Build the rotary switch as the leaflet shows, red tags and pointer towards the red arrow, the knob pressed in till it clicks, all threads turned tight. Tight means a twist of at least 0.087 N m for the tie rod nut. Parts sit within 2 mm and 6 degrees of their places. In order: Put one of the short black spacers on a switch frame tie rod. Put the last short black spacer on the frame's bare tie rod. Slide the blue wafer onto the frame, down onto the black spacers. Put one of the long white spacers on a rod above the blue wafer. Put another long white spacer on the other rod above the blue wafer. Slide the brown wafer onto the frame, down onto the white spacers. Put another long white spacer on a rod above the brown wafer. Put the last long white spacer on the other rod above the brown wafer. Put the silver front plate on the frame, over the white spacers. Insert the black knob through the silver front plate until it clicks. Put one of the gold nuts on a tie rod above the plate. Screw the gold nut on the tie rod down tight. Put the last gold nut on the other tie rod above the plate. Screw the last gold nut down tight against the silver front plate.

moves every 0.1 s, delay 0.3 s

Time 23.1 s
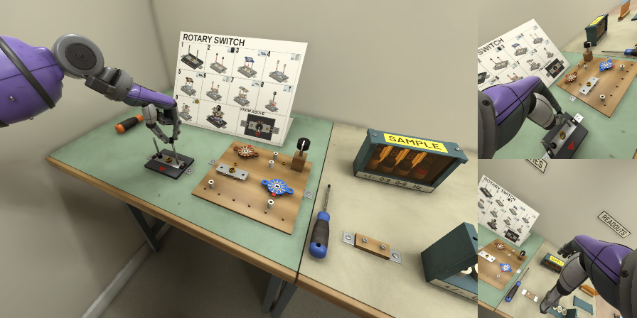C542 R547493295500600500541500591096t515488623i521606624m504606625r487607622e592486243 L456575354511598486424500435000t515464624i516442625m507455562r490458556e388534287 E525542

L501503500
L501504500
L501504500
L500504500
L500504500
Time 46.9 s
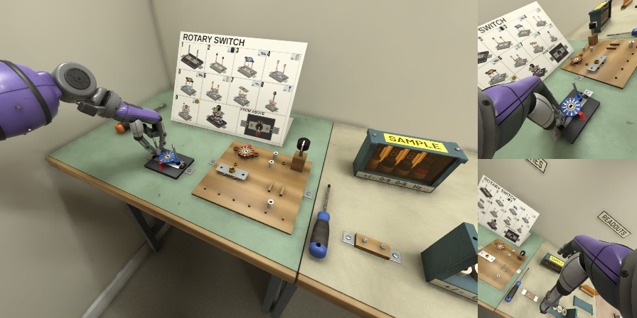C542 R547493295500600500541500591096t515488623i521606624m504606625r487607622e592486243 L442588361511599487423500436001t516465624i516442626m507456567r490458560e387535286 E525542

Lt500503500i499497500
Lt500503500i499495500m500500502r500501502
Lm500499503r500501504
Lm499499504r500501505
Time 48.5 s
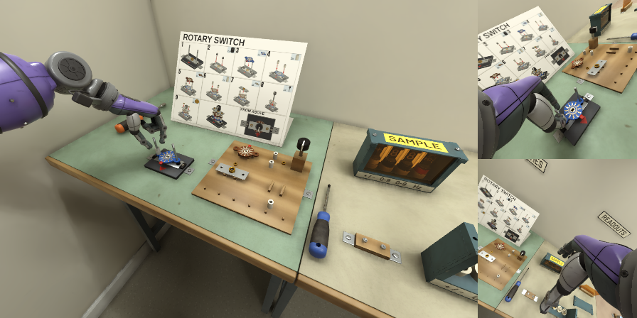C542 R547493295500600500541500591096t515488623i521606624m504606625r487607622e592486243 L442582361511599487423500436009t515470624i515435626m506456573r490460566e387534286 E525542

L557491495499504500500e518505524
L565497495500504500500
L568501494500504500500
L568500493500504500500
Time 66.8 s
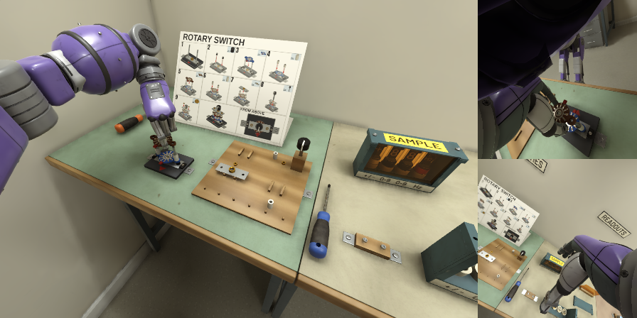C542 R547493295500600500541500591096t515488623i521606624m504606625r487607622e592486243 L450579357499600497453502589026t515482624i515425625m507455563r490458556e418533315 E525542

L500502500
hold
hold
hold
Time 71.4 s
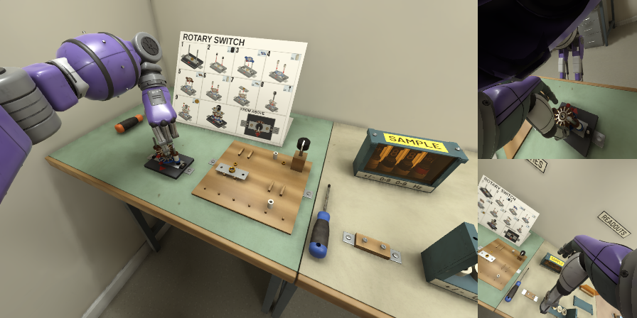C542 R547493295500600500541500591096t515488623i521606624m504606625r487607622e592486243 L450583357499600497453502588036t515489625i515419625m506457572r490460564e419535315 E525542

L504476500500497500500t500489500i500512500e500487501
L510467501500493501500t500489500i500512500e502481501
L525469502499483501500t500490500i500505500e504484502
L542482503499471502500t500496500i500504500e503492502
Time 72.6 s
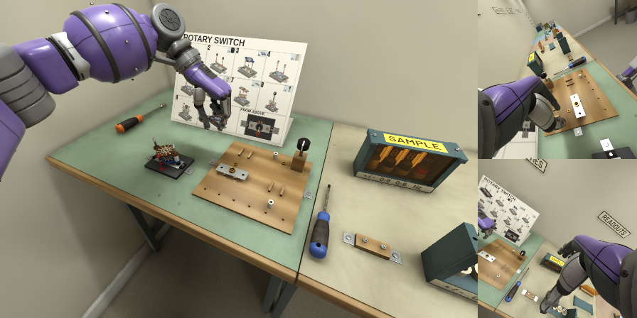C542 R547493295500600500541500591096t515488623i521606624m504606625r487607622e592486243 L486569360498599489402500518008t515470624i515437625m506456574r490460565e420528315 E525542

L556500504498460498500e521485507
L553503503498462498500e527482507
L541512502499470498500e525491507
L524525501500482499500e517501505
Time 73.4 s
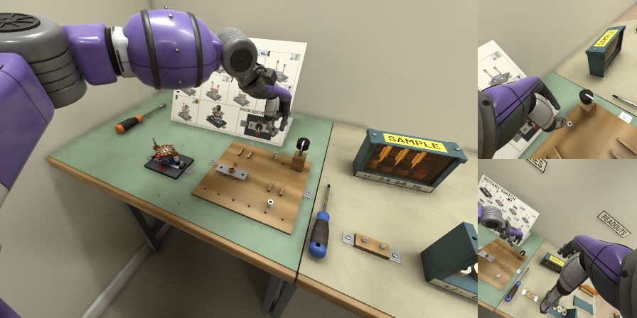C542 R547493295500600500541500591096t515488623i521606624m504606625r487607622e592486243 L524574363511598487428499431009t515470624i516436625m506457575r490460566e433521320 E525542

L500513500
hold
hold
hold
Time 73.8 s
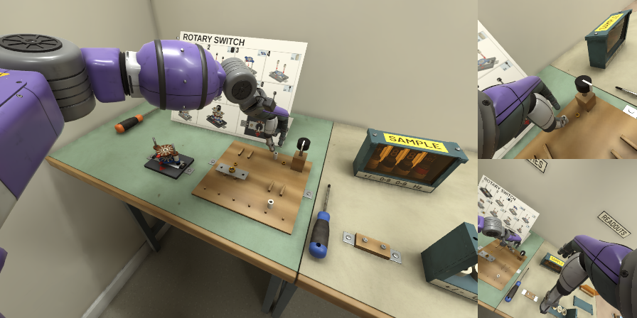C542 R547493295500600500541500591096t515488623i521606624m504606625r487607622e592486243 L525587363512598487429500429009t515470624i516436625m506457575r490460566e434527321 E525542

L501504499501500500500
L502508498
L502511498
L500511500
L500509500e503501501
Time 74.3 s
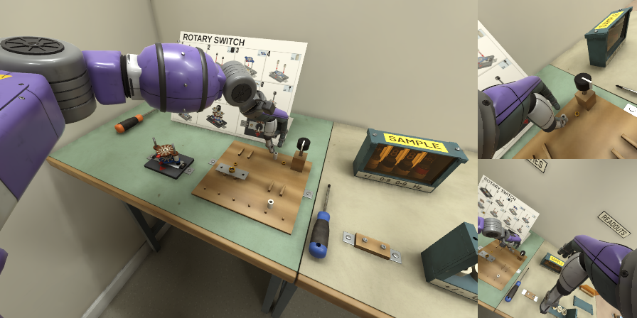C542 R547493295500600500541500591096t515488623i521606624m504606625r487607622e592486243 L525589363512598488429500429009t515470624i516436625m506457575r490460566e434528321 E525542

L500506500
hold
hold
hold
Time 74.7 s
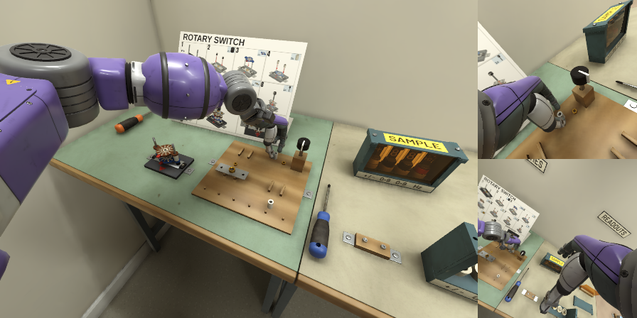C542 R547493295500600500541500591096t515488623i521606624m504606625r487607622e592486243 L525593362512599488429500429009t515470624i516436625m506457575r490460566e435529321 E525542

Lt500495500i500503500
hold
Li500504500
Lt500497500i500504500
Li500504500
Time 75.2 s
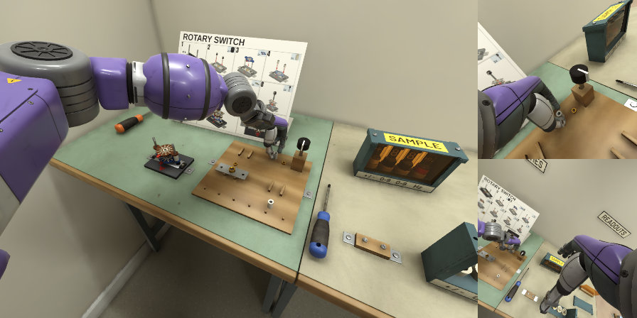C542 R547493295500600500541500591096t515488623i521606624m504606625r487607622e592486243 L525594362512599488429500429009t515470624i516436625m506457575r490460566e435529321 E525542

Lt500497499i500502499m500500499r500500499
Lt501493498i501506498m500500497r500500498
Lt501488496i502509496r500500497
L500496500m500500497r500500497
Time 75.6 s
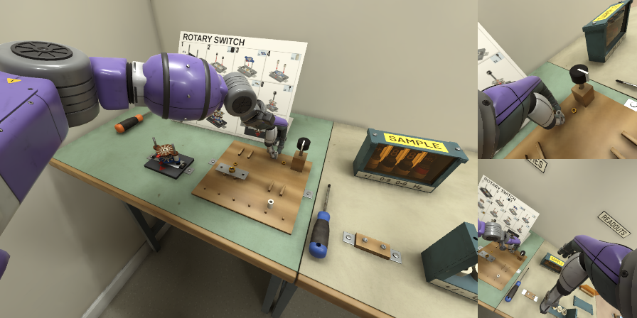C542 R547493295500600500541500591096t515488623i521606624m504606625r487607622e592486243 L525594362512599488429500429001t515465625i516440625m506457575r490460566e435529321 E525542

L499489500i501509497m500500497r500500497
L491481500m500500497r500500497
L477474500t501491497m500500497r500500497
L460474500500501500500m500500497r500500497
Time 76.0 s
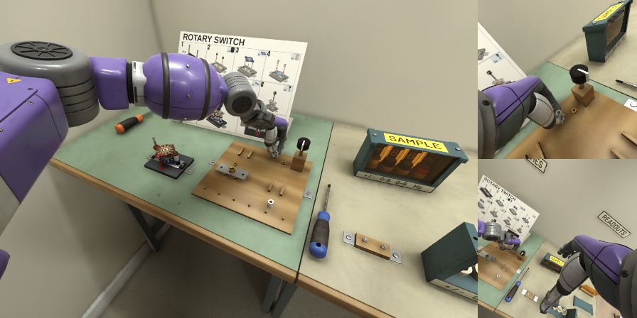C542 R547493295500600500541500591096t515488623i521606624m504606625r487607622e592486243 L525593362512599488429500429000t515463624i516441624m506456572r490460564e435529321 E525542

L445479500500502500500e454493482
L438485500500502501500m500500497r500499497
L434487500499502501500
L434487499499502500500m500500497
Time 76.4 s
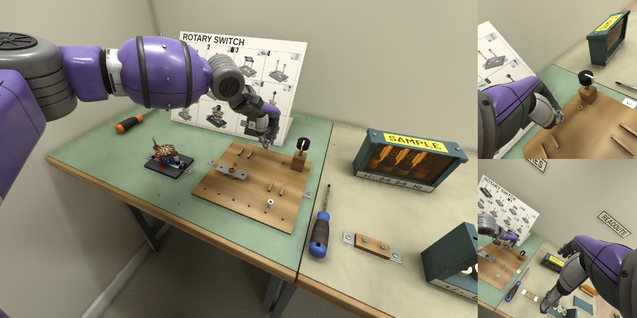C542 R547493295500600500541500591096t515488623i521606624m504606625r487607622e592486243 L516584362512599488429501430000t515463624i516441625m506456568r490460560e426526318 E525542

L434487499499502500500m500500497r500499499
L436487500500502500500
L435487500500502501500
L435487500499502501500m500499499r500499499
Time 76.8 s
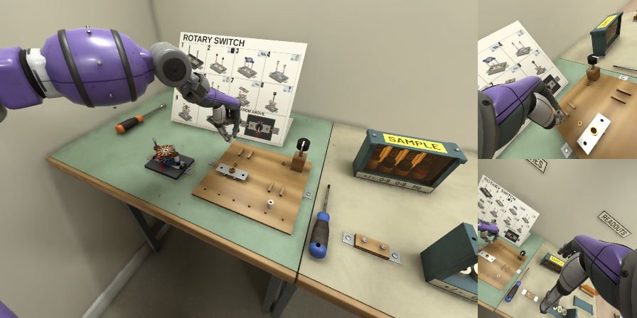C542 R547494295500600500541500591096t515488623i521606624m504606625r487607622e593486243 L493579362511599488427500431000t515463624i516441625m506456566r490459557e406527307 E525542

L437487500499503500500
L444490500
L453496500
L470504500500501501500
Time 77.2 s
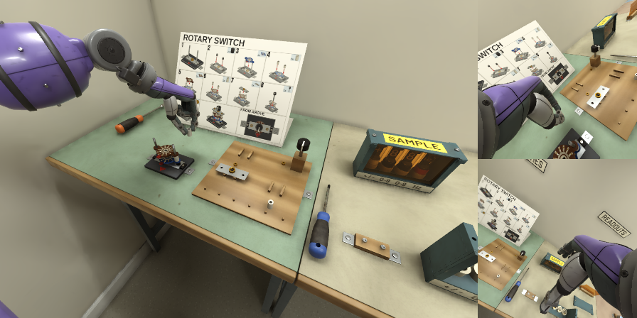C542 R547493295500600500541500591096t515488623i521606624m504606625r487607622e593486243 L466573361511599488426500433000t515463624i516441625m506456563r490458557e393529294 E525542

L484510500
L495510500
L498506500
hold
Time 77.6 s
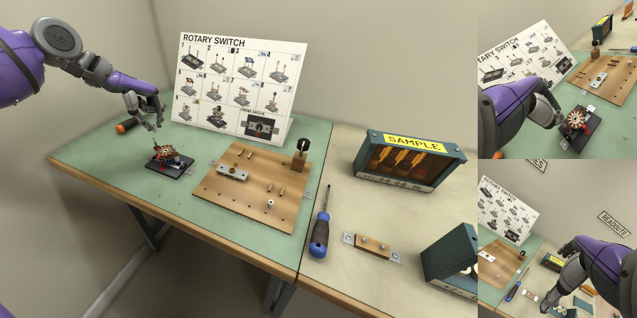C542 R547493295500600500541500591096t515488623i521606624m504606625r487607622e593486243 L444571361512599488424501435000t515463624i516441625m506455562r490457556e388531287 E525542

hold
hold
hold
L500502499501500498500
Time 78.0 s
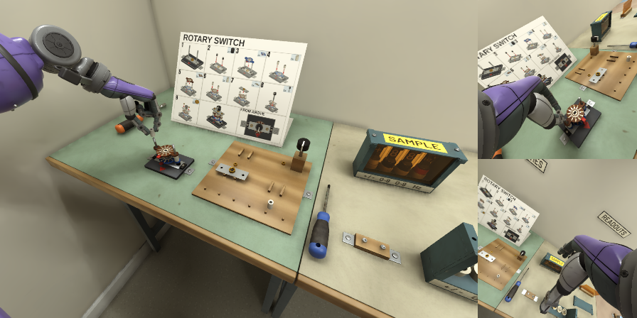C542 R547493295500600500541500591096t515488623i521606624m504606625r487607622e593486243 L442573361511599487423500436000t515463624i516441625m506455562r490457556e387531286 E525542

hold
L499502499501500498500
L500502500
L500504500
L500504500
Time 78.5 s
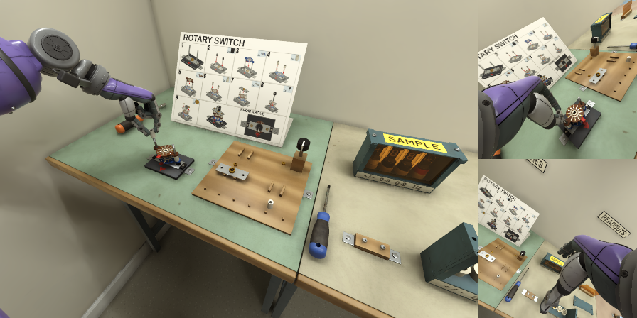C542 R547493295500600500541500591096t515488623i521606624m504606625r487607622e593486243 L442574361513598488424502435000t515463624i516441625m506455562r490457556e387531286 E525542

L500504500
L500504500
L500504500
L500503500
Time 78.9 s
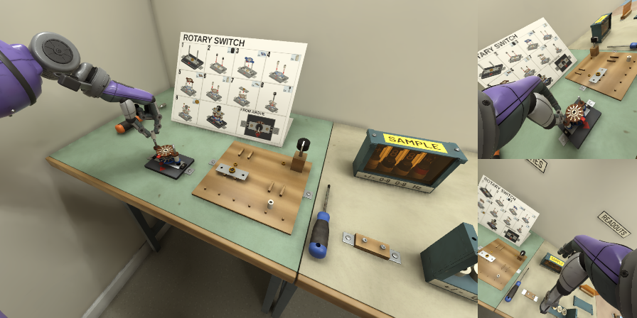C542 R547493295500600500541500591096t515488623i521606624m504606625r487607622e593486243 L442575361513598489424503436000t515463624i516441625m506455562r490457556e386531285 E525542

hold
hold
hold
L500507500t501493498i501507498
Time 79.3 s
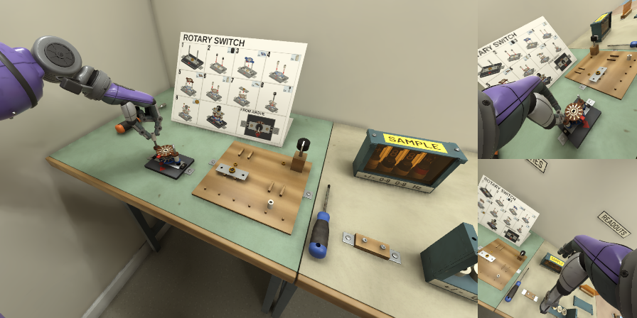C542 R547493295500600500541500591096t515488623i521606624m504606625r487607622e593486243 L442577361513598489424503436000t515463624i516441625m506455562r490457556e386532285 E525542

L500514500t501494498i501506498
L500516500t501495499i501505499m500500501
L500512500t501496499i501504499m500500502r500500501
L500506500t501497499r500501502
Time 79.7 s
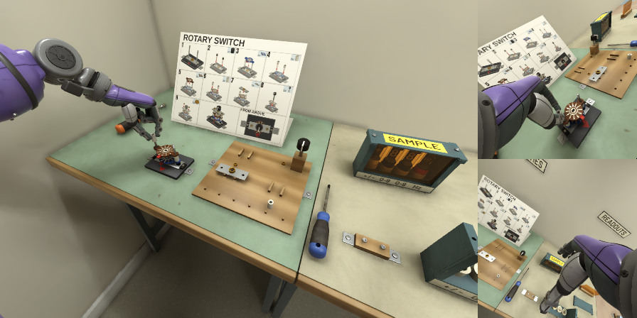C542 R547493295500600500541500591096t515488623i521606624m504606625r487607622e593486243 L442579361513598489424503436000t515463624i516441625m506455562r490457556e386532285 E525542

Li500503499m500501502
Lm500501502r500501502
Lt500497499m500501502r500500502
Li500502499r500500501
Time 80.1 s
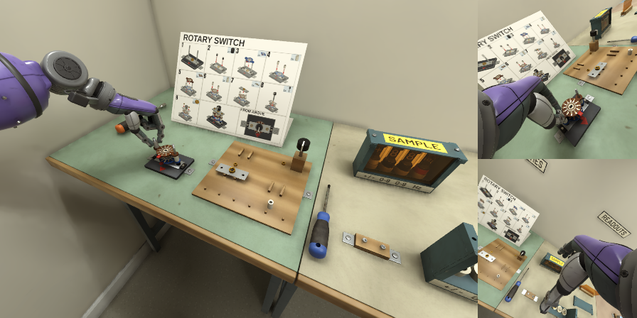C542 R547493295500600500541500591096t515488623i521606624m504606625r487607622e593486243 L442583361514598489424503436001t516464624i516441625m507455564r490458557e386532285 E525542

Lt500499500i500501500m500499500
L500501500t500501500i500499500m500499499r500500499
Lt500502500i500499500
Lt500502500i500498500m500500499r500500499
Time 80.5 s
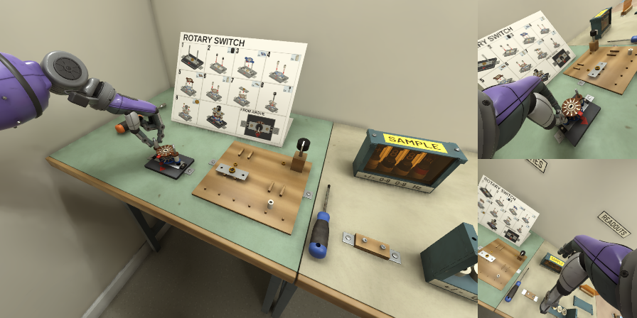C542 R547493295500600500541500591096t515488623i521606624m504606625r487607622e593486243 L442583361514598489424503436000t516464624i516440625m507456566r490458559e386532285 E525542

Lt500503500i500497500
Lt500504500m500501501r500500501
Lm500502504r500501504
Lt500503500r500501505
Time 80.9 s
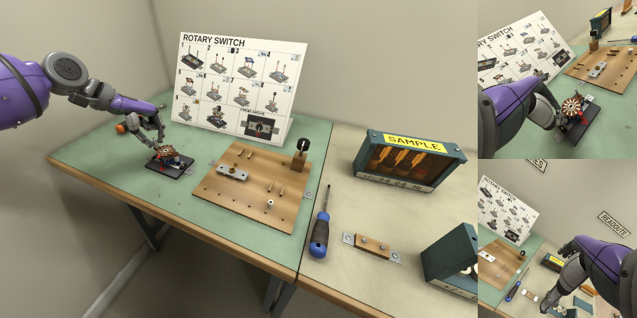C542 R547493295500600500541500591096t515488623i521606624m504606625r487607622e593486243 L442583361514598489424503436003t515466624i516439625m507455565r490458558e386532285 E525542

L500499500m500502504r500501505
Lm500499506r500501504
L500498500m500498504r500501503
L501497500m500499504r500500502
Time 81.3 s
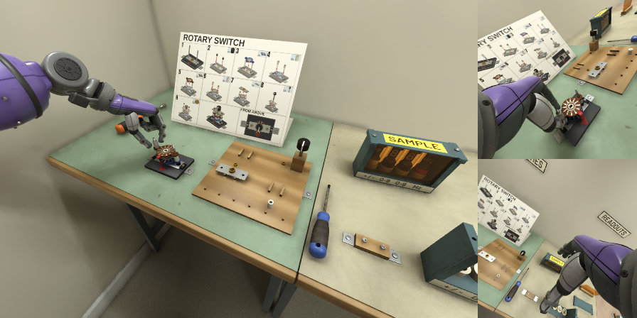C542 R547493295500600500541500591096t515488623i521606624m504606625r487607622e593486243 L442583361514598489424503436007t515470624i516436625m507458568r490459562e386532285 E525542

L501491499i499500500m499499502
L505485498500501500500
L518482491500503500500
L533485483499505501500
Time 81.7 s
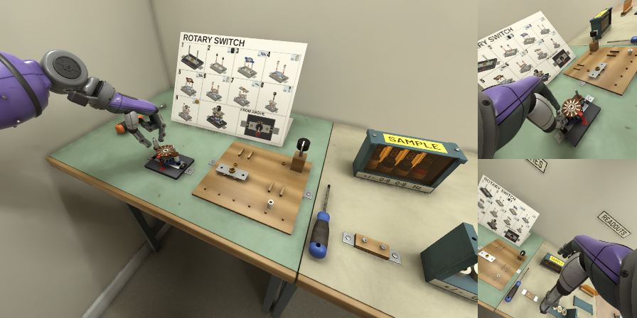C542 R547493295500600500541500591096t515488623i521606624m504606625r487607622e593486243 L442582361514598489424503436009t515470624i516436625m507456573r490460565e386532285 E525542

L548492475499508501500
L557500470499510500500
L562504467500511500500
L563505467500510500500
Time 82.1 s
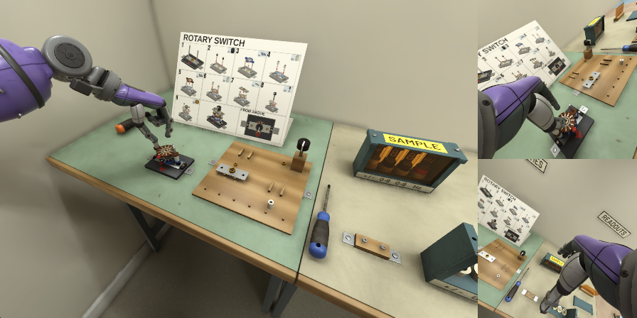C542 R547493295500600500541500591096t515488623i521606624m504606625r487607622e593486243 L451575356512599488420502439009t515470624i515436625m506456574r490460566e387531286 E525542

L562504468499510500500e519495525
L561504468499510500500e524493528
L561503468500510500500e530494530
L560504467499510500500e535497531
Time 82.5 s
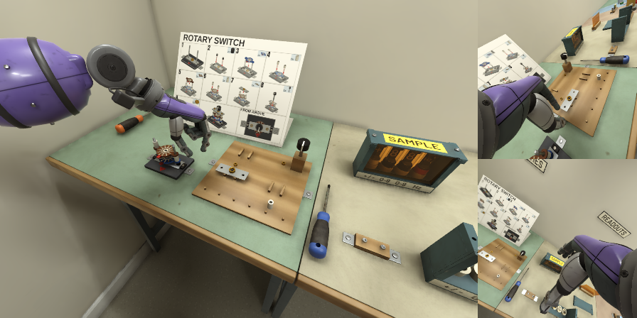C542 R547493295500600500541500591096t515488623i521606624m504606625r487607622e593486243 L477577343509599486412501452009t515470624i515436625m506456574r490460566e391531293 E525542

L558503469499510500500e540496531
L553506472500509500500e539497527
L541515478500507500500e534501521
L526522486500504500500
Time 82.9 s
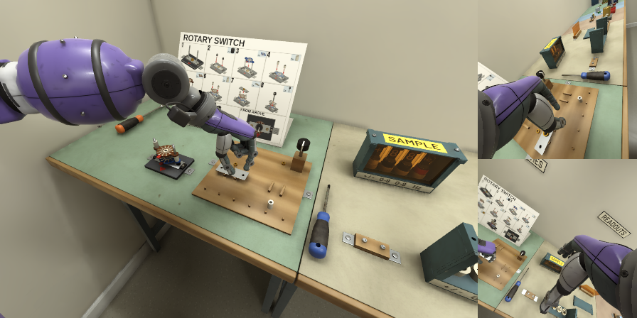C542 R547494295500600500541500591096t515488623i521606624m504606625r487607622e593486243 L502579329506598483406500465009t515470624i515436625m506456574r490460566e404529305 E525542

L510522495
L503518498
L500510500
hold
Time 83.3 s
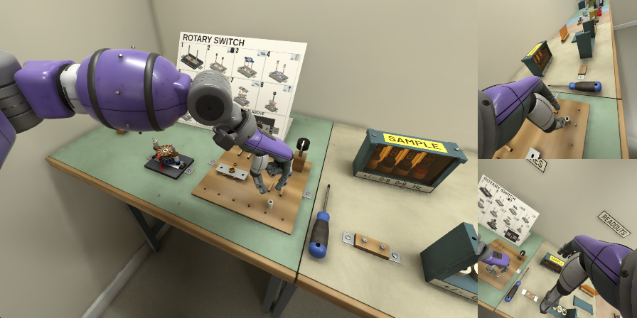C542 R547493295500600500541500591096t515488623i521606624m504606625r487607622e592486243 L517585321504598483403499474009t515470624i515436625m506456574r490460566e417529314 E525542

hold
hold
L499504499
L499508497
L499511497
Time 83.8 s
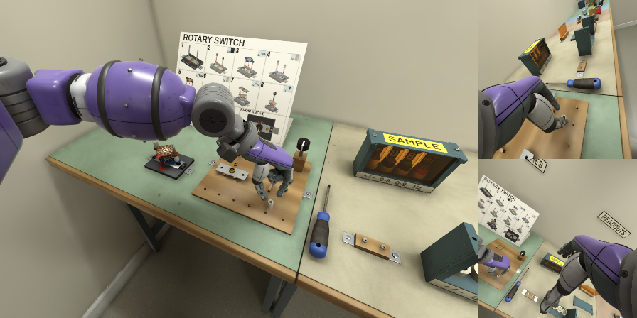C542 R547493295500600500541500591096t515488623i521606624m504606625r487607622e592486243 L517588321504598483404500474009t515470624i515436625m506456574r490460566e419531315 E525542

L500512499
L500510500
L500506500
L500503500
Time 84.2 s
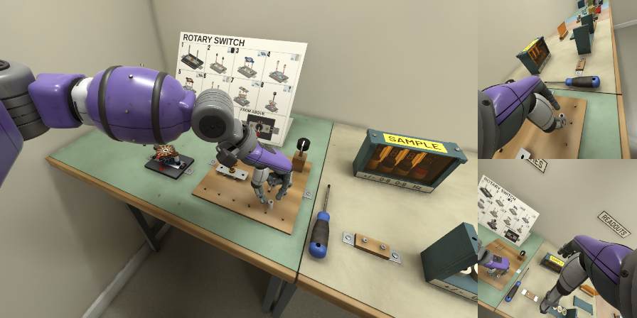C542 R547493295500600500541500591096t515488623i521606624m504606625r487607622e592486243 L517591321504598483404500474009t515470624i515436625m506456574r490460566e418532315 E525542

hold
hold
hold
Lt500496500i501504500
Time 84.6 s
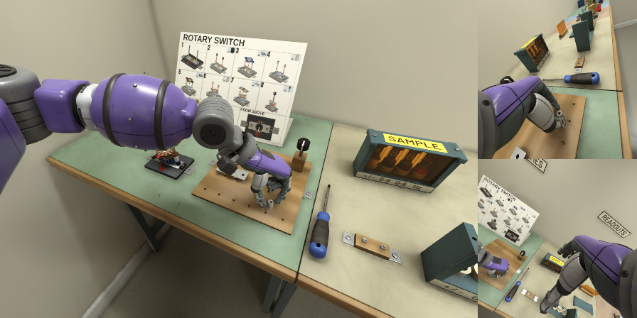C542 R547493295500600500541500591096t515488623i521606624m504606625r487607622e592486243 L517594321504598483404500474009t515470624i515436625m506456574r490460566e419534315 E525542

hold
Li501504500
Lt500497500i500504500
Lt500501500i499500500
Lt500496499i500505499m500500499r500500499
Lt500492498i501508497m500500497r500500497
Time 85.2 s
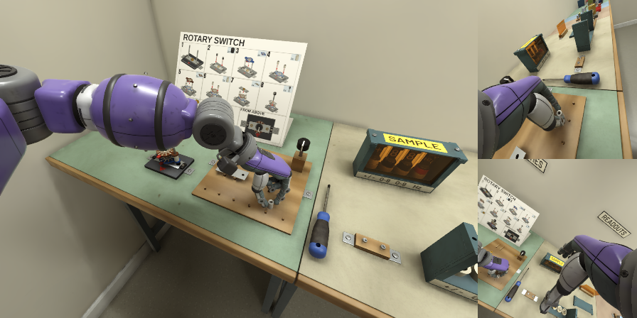C542 R547493295500600500541500591096t515488623i521606624m504606625r487607622e592486243 L517594321504598483404500474004t515467624i516440625m506456574r490460566e419534315 E525542

Lt501489497i502511496
L499496500m500500497r500500497
L499489501t501490497m500500497r500500497
L492480505500499499500i501508497m500500497
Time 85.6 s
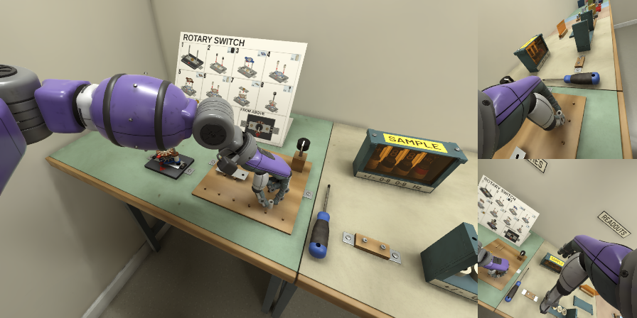C542 R547493295500600500541500591096t515488623i521606624m504606625r487607622e592486243 L517594321504598483404500474001t515465624i516442625m506456573r490460565e419534315 E525542

L480473512500496500500m500500497r500500497
L464472520500493500500e468489481
L452478527500490500500m500500497r500499497e463493475
L446483531500489500500e461497471
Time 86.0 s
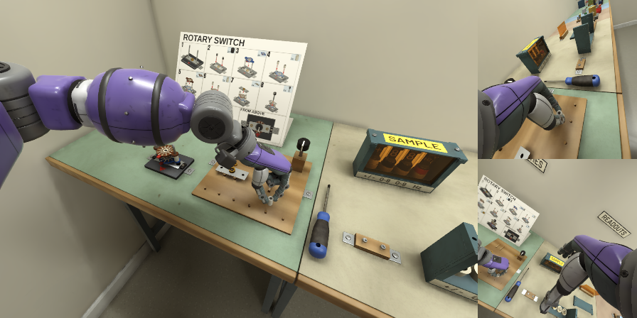C542 R547493295500600500541500591096t515488623i521606624m504606625r487607622e592486243 L516590321505598483404500473001t515465624i516443624m506456570r490460561e417532314 E525542

L443485532500488500500e465500470
L443484532500488500500m500500497r500499498e470500471
L443484532500489501500
L445485532500489501500
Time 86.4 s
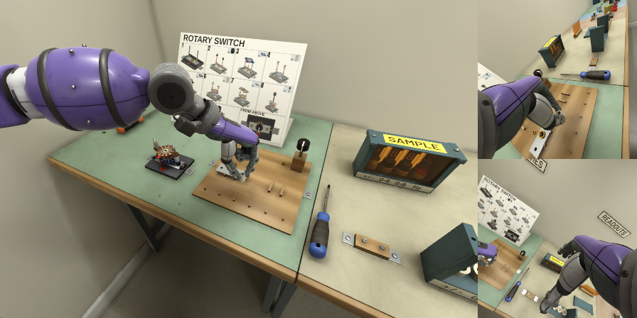C542 R547494295500600500541500591096t515488623i521606624m504606625r487607622e593486243 L498580332507598484408500461001t516465624i516443625m506456567r490459558e403530304 E525542

L445485532500489501500
L452489528500490500500
L460495523500492500500
L472503515500494501500
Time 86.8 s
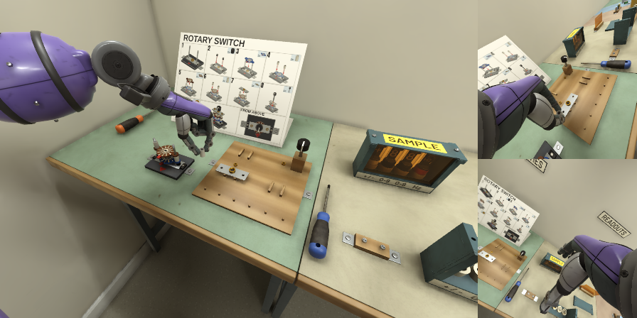C542 R547494295500600500541500591096t515488623i521606624m504606625r487607622e593486243 L475574345510598486416500446001t516465624i516443625m506455564r490458556e392530293 E525542

L486509508500497501500
L496510503
hold
hold
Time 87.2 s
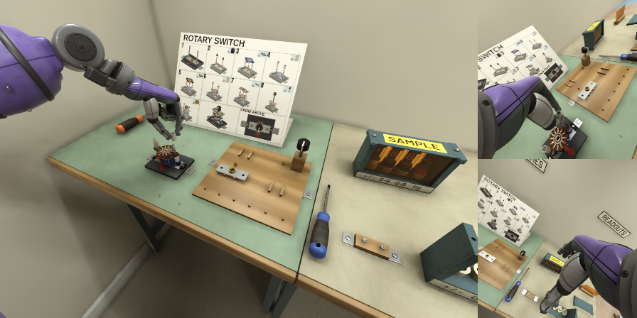C542 R547494295500600500541500591096t515488623i521606624m504606625r487607622e593486243 L458572354512598487423500436001t516465624i516443625m506455564r490458556e388531288 E525542

hold
hold
L500500499499499499500
L500501499499499498500
L500502499499500498500
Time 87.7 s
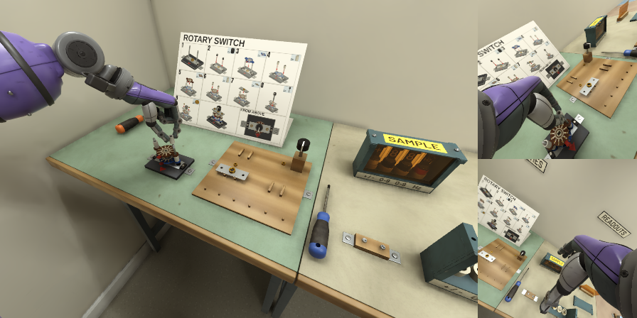C542 R547494295500600500541500591096t515488623i521606624m504606625r487607622e593486243 L456574355511598487423500436001t516465624i516443625m506455564r490458556e388531288 E525542

hold
L500502500
L500503500
L500504500
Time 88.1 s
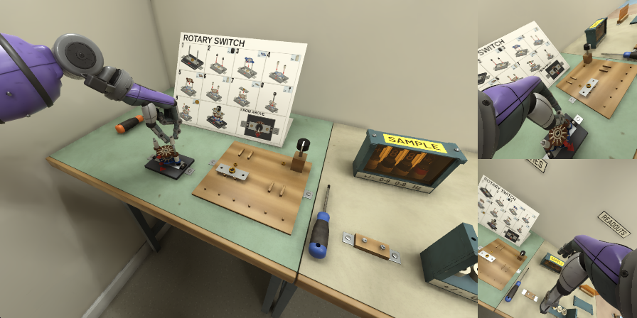C542 R547494295500600500541500591096t515488623i521606624m504606625r487607622e593486243 L457574354513598485424501436001t516465624i516443625m506455564r490458556e388531287 E525542

L500504500
L500505500
L500504500
hold
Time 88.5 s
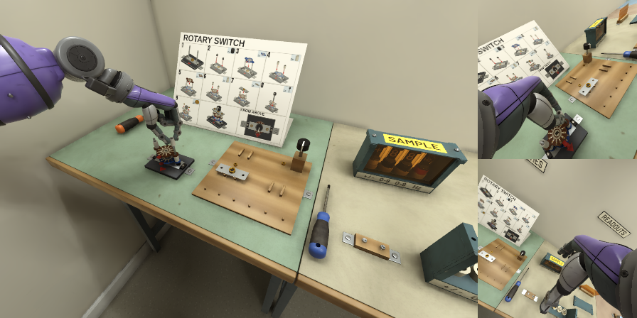C542 R547494295500600500541500591096t515488623i521606624m504606625r487607622e593486243 L457576354514598485424501436001t516465624i516443625m506455564r490458556e388531287 E525542

L500501500
hold
hold
L500507500t501491497i501507498m500499499r500499500
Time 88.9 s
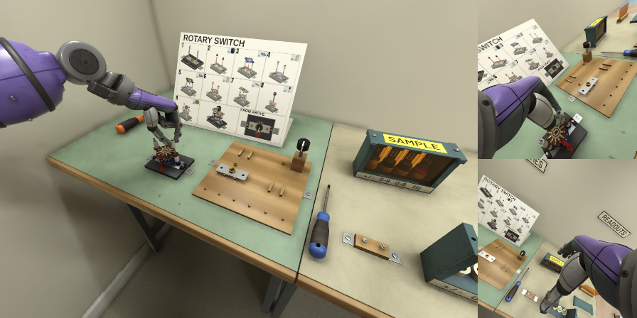C542 R547494295500600500541500591096t515488623i521606624m504606625r487607622e593486243 L457577354513598485424501436001t516465624i516443625m506455564r490458556e388531287 E525542

L500513500t501493498i501505499
L500515500t501494498i501504499
L500512500t501495499m500501501r500500501
Lt500496499i500504499
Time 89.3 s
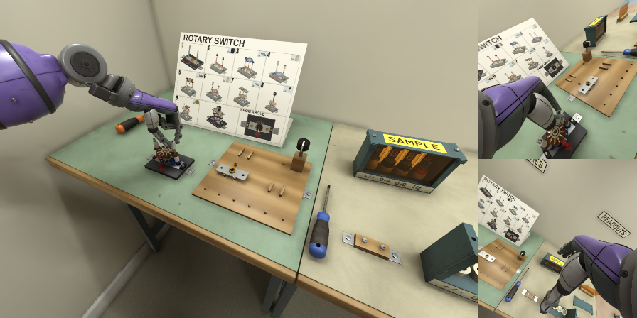C542 R547494295500600500541500591096t515488623i521606624m504606625r487607622e593486243 L457579354513598485424501436001t516464624i516442625m506455563r490457556e388532287 E525542

L500502500i500503499m500501502r500501502
Lt500496499m500500502r500501502
Lt500497499m500500502r500501502
Lt500498499i500502499
